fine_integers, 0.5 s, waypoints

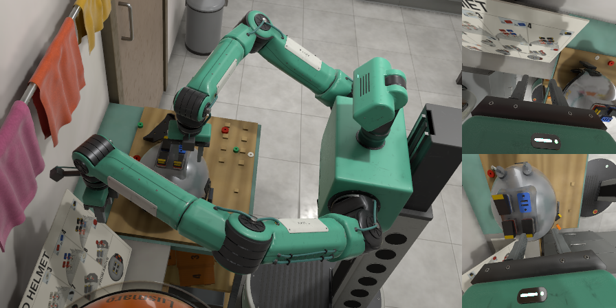R 541 88 298, 2 -3 -100, -99 -14 -2, 53. L 705 317 312, 0 0 -100, 4 -100 0, 45. Base. Camera 388 966 1350, 3 -66 -75, -98 -15 10
54147,8771,29759,23601,-20595,606,5268,70452,31715,31232,31381,645,-74,4519,0,0,0

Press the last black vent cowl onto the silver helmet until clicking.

46282,11099,21729,26129,-16017,2826,5263,70447,31715,31209,31389,645,-71,4519,2,-11,-2
